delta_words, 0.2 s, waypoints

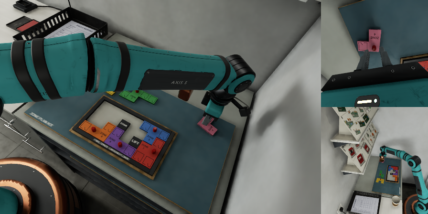R 234 553 357, 0 100 0, -45 0 -89, 31. Camera 614, 9 81 58, 99 -11 0

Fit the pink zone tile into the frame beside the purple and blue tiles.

R right 4 down 21 away 3 cw 1
